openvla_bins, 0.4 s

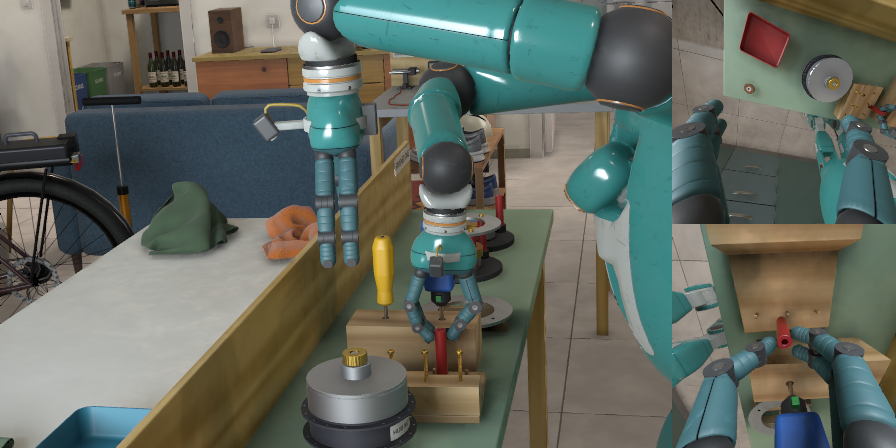R 149 149 1542, 0 96 28, -98 -5 17, 16, tips 0 -17 145, 12 16 147, -12 16 147. L 9 8 1140, 7 96 26, 7 -26 96, 126, tips 0 75 145, 12 -74 147, -12 -74 147. Base. Camera 637, -7 -96 -26

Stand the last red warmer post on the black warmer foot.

128 128 128 128 128 128 0 128 130 127 128 126 127 128 126 127 128 128 128 128 128 128 255 128 128 128 128 128 128 128 128 128 128 128 128
